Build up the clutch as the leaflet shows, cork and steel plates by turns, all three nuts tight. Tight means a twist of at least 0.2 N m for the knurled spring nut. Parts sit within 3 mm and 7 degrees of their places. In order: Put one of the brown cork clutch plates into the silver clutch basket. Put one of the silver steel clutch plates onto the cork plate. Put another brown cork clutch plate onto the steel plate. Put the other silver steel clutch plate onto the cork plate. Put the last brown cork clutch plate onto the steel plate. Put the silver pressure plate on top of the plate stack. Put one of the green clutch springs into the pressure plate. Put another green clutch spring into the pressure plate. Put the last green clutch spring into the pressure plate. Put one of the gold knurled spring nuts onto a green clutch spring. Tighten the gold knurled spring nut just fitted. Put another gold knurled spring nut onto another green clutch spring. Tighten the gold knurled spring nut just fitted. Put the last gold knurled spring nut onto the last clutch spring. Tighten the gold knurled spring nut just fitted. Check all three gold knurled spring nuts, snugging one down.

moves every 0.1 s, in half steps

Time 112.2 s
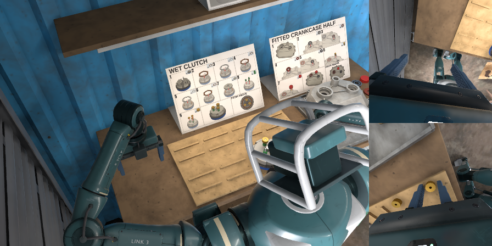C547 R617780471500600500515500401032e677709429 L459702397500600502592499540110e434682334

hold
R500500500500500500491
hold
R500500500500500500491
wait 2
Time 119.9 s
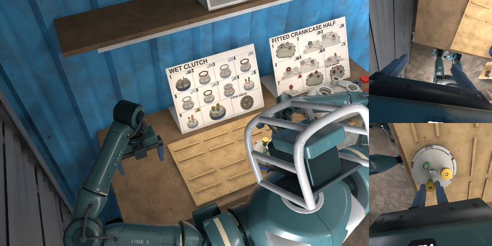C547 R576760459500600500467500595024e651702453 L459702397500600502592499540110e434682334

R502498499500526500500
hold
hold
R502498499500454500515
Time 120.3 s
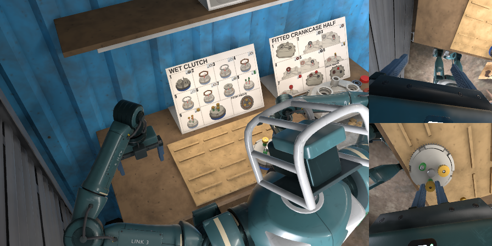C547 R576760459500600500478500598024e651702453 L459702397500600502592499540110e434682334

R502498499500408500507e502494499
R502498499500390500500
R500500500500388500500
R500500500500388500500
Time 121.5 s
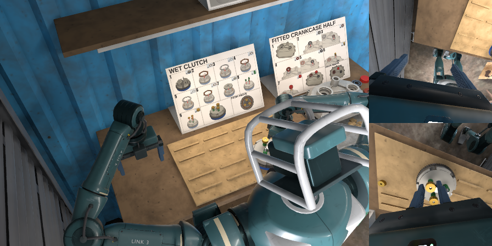C547 R576760459500600499442500418031e651703453 L459702397500600502592499540110e434682334

R500500500500388500500
R502500499500386500500
R500500500500388500500e500500500
R500500500500388500500
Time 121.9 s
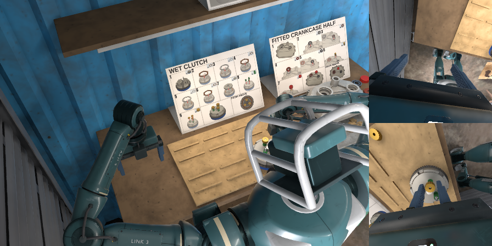C547 R576760459500600500532500405031e651703453 L459702397500600502592499540110e434682334

R500500500500388500500
R500500500500390500500
R500500500500388500500e500498500
R500500500500388500500
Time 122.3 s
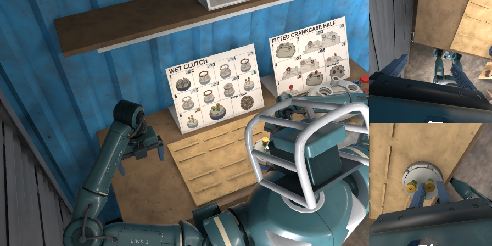C547 R576760459500600500587500450031e651703453 L459702397500600502592499540110e434682334

R500500500500390500500
R500500500500390500500
R500500500500388500500e500498500
R500500500500388500500
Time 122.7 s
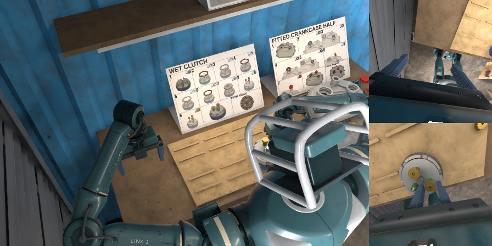C547 R576760459500600500592500540031e651703453 L459702397500600502592499540110e434682334

R500500500500388500500
R500500500500388500500
R500500500500396500500e500498500
R500500500500434500500
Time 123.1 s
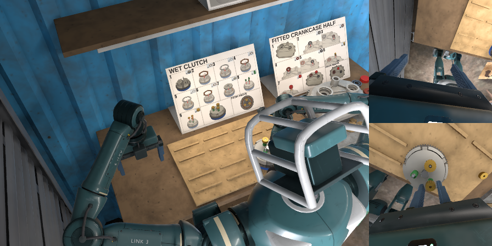C547 R576760459500600499534501594031e651704453 L459702397500600502592499540110e434682334

R500500500500476500500
hold
hold
R500500500500546500491
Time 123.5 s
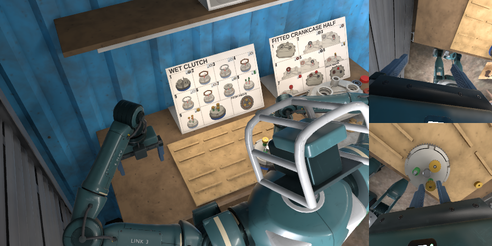C547 R576760459500600499524501597031e651703453 L459702397500600502592499540110e434682334

R500500500500592500500
R500500500500612500500e502494499
R500500500500612500491
R500500500500612500500
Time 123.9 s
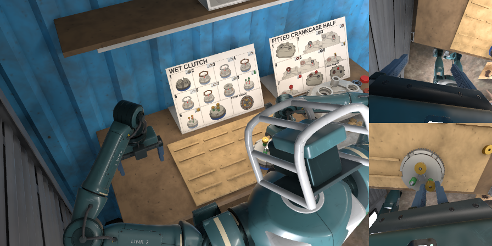C547 R576760459499600500583501556024e651703453 L459702397500600502592499540110e434682334

R501500502500614500500
R501500502500610500500
R503500500500612500500e502496499
R503500500500612500500
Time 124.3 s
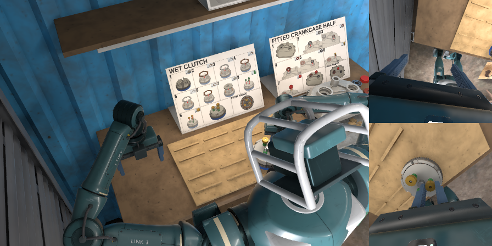C547 R576760458500600500599500486024e651703453 L459702397500600502592499540110e434682334

R503500500500614500500
R503500500500612500500e502494499
R504500502500614500500
R506498501500614500500
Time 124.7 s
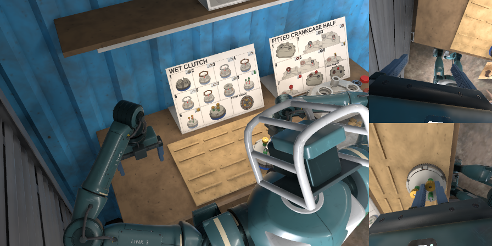C547 R576760459500600500547500412024e651702453 L459702397500600502592499540110e434683334

R504498499500612500500
R504498499499612498500
R506498498499612498500e502492499
R506498498499612498500
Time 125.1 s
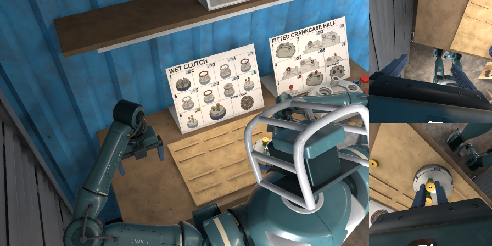C547 R576760459499600500466500406024e651702453 L459702397500600502592499540110e434682334

R506498498499612498500
R505498496499612498500
R505498496499612498500
R505498496497612500500
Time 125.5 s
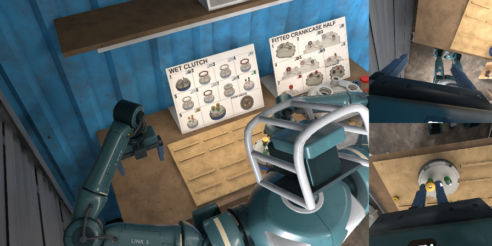C547 R576760459500600501408500462024e651702453 L459702397500600502592499540110e434682334

R505498496497612500500e502494499
R504498495500612500500
R502498496500612500500
R502498496497610500500
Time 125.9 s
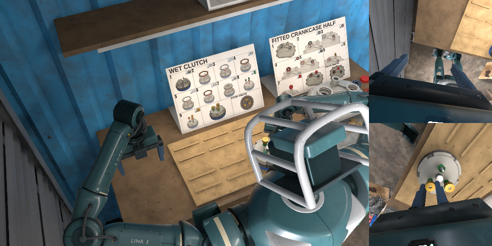C547 R576760459500600501409499543024e651702453 L459702397500600502592499540110e434682334

R502498496498612501500e502498499
R502498496498612501500
R500498497500604500500
R500498497500566500500
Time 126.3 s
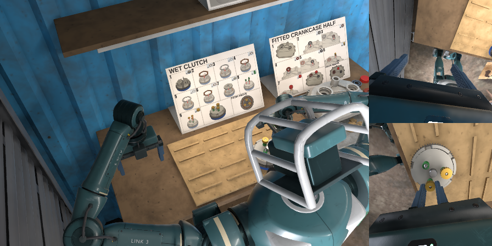C547 R576760459500600500469500595024e651702453 L459702397500600502592499540110e434682334

hold
hold
hold
R500498497500454500514e502492499
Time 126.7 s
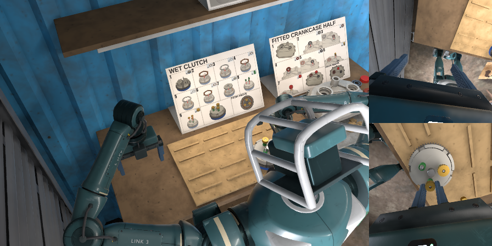C547 R576760459500600500479500598024e651702453 L459702397500600502592499540110e434682334

R500498497500408500507
R499498498500388500500
R500500500500386500500
R500500500500388500500
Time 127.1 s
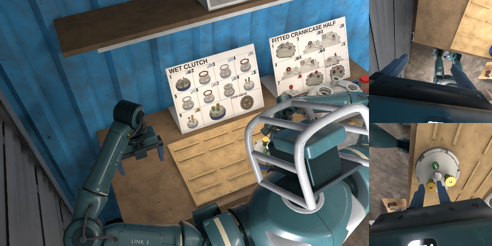C547 R576760459500600500418500558031e651702453 L459702397500600502592499540110e434682334

R500500500500388500500e500500500
R500500500500388500500
R500500500500388500500
R500500500500390500500e502496499
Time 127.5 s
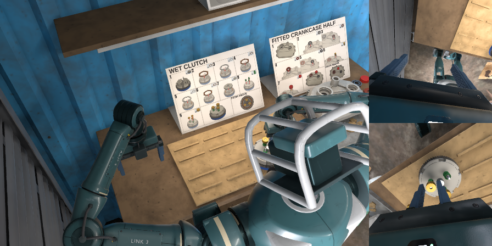C547 R576760458500600500402499478031e651703453 L459702397500600502592499540110e434682334

R501500502500388500500
R500498500500388500500
R500500500500388500500
R500502500500388500500
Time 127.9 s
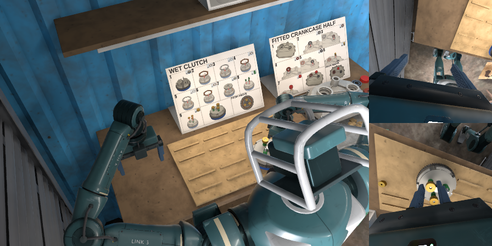C547 R576760459500600500441499419031e651703453 L459702397500600502592499540110e434682334

R500500500500386500500e500496500
R500500500500388500500
R500500500500390500500
R500500500500388500500
